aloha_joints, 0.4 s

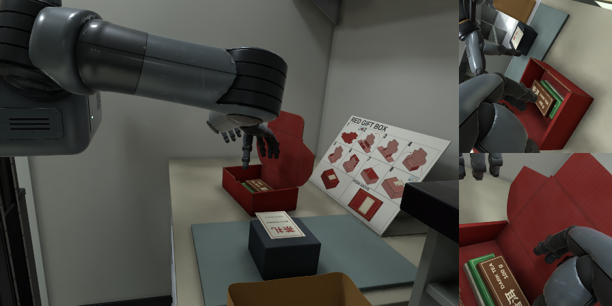R joints 77 37 -88 106 36 -53 70, 564 103 1010, 10 3 -99, 82 56 10, 96, tips 17 -13 122, 29 106 123, 6 107 124, -18 107 121. L joints 16 86 -18 108 119 -58 -89, 535 334 1037, 41 -3 -91, 8 100 0, 96, tips 17 13 122, 29 -106 123, 6 -107 125, -18 -107 121. Torso joints 733. Base. Camera 210 -699 1275, 30 91 -27, 95 -30 5
[0.285, 1.507, -0.307, 1.888, 2.076, -1.020, -1.547, 1.00, 0.017, 0.013, 0.122, 0.029, -0.106, 0.123, 0.006, -0.107, 0.125, -0.018, -0.107, 0.121, 1.343, 0.650, -1.534, 1.846, 0.632, -0.934, 1.226, 1.00, 0.017, -0.013, 0.122, 0.029, 0.106, 0.123, 0.006, 0.107, 0.124, -0.018, 0.107, 0.121, 0.733, 0.000, 0.000, 0.000]

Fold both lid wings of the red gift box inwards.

[0.304, 1.508, -0.297, 1.943, 2.054, -0.945, -1.543, 1.00, 0.017, 0.012, 0.122, 0.029, -0.105, 0.124, 0.006, -0.107, 0.125, -0.018, -0.107, 0.121, 1.411, 0.877, -1.597, 1.967, 0.707, -0.584, 0.816, 1.00, 0.017, -0.013, 0.122, 0.029, 0.106, 0.124, 0.006, 0.107, 0.124, -0.018, 0.108, 0.121, 0.731, 0.000, 0.000, 0.001]
